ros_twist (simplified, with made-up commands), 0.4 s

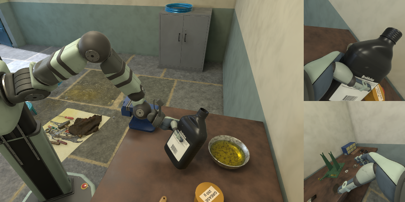R 476 -34 384, 29 85 -45, 94 -33 -1, 81, tips 13 -10 103, 18 89 104, 3 90 105, -11 90 102. L 368 693 125, 97 20 -17, 26 -87 43, 53, tips 14 9 104, 19 -57 107, 3 -58 104, -12 -57 103. Camera 755 417 644, -75 27 -60, 35 93 -2

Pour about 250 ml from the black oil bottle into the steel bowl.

right_twist: {linear: {x: 0.000, y: 0.000, z: 0.000}, angular: {x: 0.00, y: 0.00, z: 0.00}}
right_gripper: {position: 0.081}
right_thumb: {thumb_x: 0.000, thumb_y: 0.000, thumb_z: 0.000}
right_index: {index_x: 0.000, index_y: 0.000, index_z: 0.000}
right_middle: {middle_x: 0.000, middle_y: 0.000, middle_z: 0.000}
right_ring: {ring_x: 0.000, ring_y: 0.000, ring_z: 0.000}
left_twist: {linear: {x: -0.094, y: -0.044, z: 0.002}, angular: {x: 0.64, y: 0.07, z: 0.20}}
left_gripper: {position: 0.039}
left_thumb: {thumb_x: 0.000, thumb_y: 0.000, thumb_z: 0.000}
left_index: {index_x: 0.000, index_y: 0.000, index_z: 0.000}
left_middle: {middle_x: 0.000, middle_y: 0.000, middle_z: 0.000}
left_ring: {ring_x: 0.000, ring_y: 0.000, ring_z: 0.000}
